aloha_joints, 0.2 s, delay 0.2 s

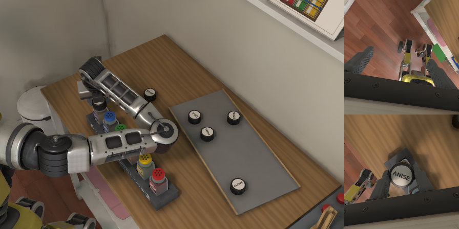R joints 72 53 -57 129 -99 97 -141, 388 -166 948, 27 16 -95, 52 -85 0, 47. L joints -13 139 42 98 141 -100 37, 348 249 1169, 0 0 -100, 0 -100 0, 110. Torso joints 336. Base. Camera -479 -719 1973, 64 21 -74, 31 -95 0
[-0.219, 2.425, 0.737, 1.708, 2.460, -1.738, 0.646, 1.00, 1.258, 0.928, -0.993, 2.251, -1.728, 1.698, -2.463, 0.42, 0.336, 0.000, 0.000, 0.000]

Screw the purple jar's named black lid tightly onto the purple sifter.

[-0.221, 2.424, 0.737, 1.711, 2.458, -1.735, 0.646, 1.00, 1.318, 0.860, -1.095, 2.270, -1.823, 1.791, -1.927, 0.33, 0.337, 0.000, 0.000, 0.000]
